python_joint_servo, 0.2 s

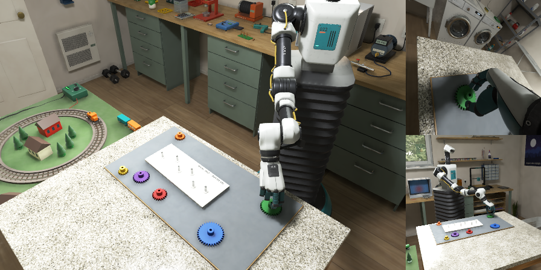R joints 49 -7 50 4 -62 -14, 685 -136 56, 0 0 -100, 96 28 0, 33, tips 15 23 124, 24 70 125, 6 71 125, -10 40 67, -21 39 60. Torso joints 426. Base. Camera 1391 -194 869, -76 -20 -62, -24 97 -2
arm.servo_j([0.851, -0.117, 0.875, 0.064, -1.090, -0.237])
arm.gripper.move(0.033)
arm.move_thumb(0.015, 0.023, 0.124)
arm.move_index(0.024, 0.070, 0.125)
arm.move_middle(0.006, 0.071, 0.125)
arm.move_ring(-0.010, 0.040, 0.067)
arm.move_little(-0.021, 0.039, 0.060)
torso.move(0.426)
base.move(0.000, 0.000, 0.000)

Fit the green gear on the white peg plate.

arm.servo_j([0.867, -0.112, 0.826, 0.071, -1.057, -0.242])
arm.move_index(0.024, 0.071, 0.125)
arm.move_ring(-0.010, 0.040, 0.066)
arm.move_little(-0.020, 0.039, 0.060)
base.move(0.000, 0.000, 0.001)
